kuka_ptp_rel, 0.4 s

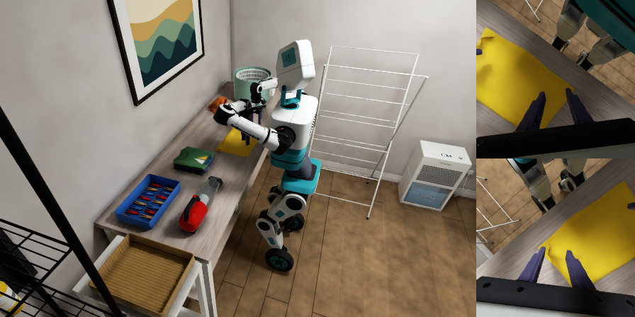R joints 85 61 -75 131 98 -99 -65, 329 -224 85, -3 3 -100, 70 71 0, 48. L joints 116 13 -106 113 -67 70 -42, 322 -6 85, -4 -4 -100, -71 70 0, 48. Torso joints 334. Base. Camera -175 1373 1111, 29 -73 -62, -93 -37 0

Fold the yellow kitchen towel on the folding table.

R: PTP_REL {A1 0.04, A2 -0.01, A3 0.05, A4 0.08, A5 0.04, A6 -0.03, A7 0.08}
R: GRIP(53.4)
L: GRIP(53.0)
